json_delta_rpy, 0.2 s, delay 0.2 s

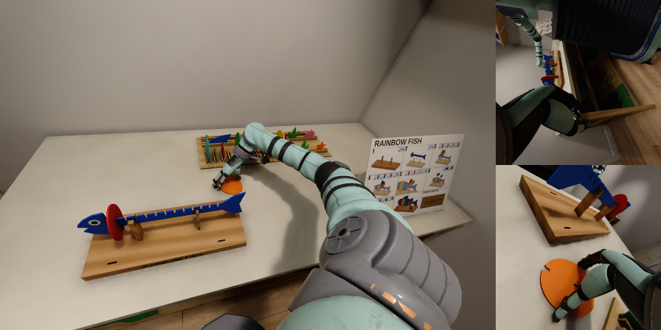R 480 -390 771, 0 0 -100, 14 99 1, 81, tips 13 -9 103, 18 85 105, 3 91 105. L 319 530 852, 53 -4 -84, 5 100 -1, 10, tips 13 -28 104, 18 -51 105, 3 -51 105. Base. Head -45 37. Camera 145 -61 1326, 45 -57 -69, -70 -71 13

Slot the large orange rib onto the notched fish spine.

{"right": {"position": {"x": -14.8, "y": -13.7, "z": 0.0}, "rotation": {"roll": 0.1, "pitch": -0.1, "yaw": -1.4}, "grip": 0.86}}
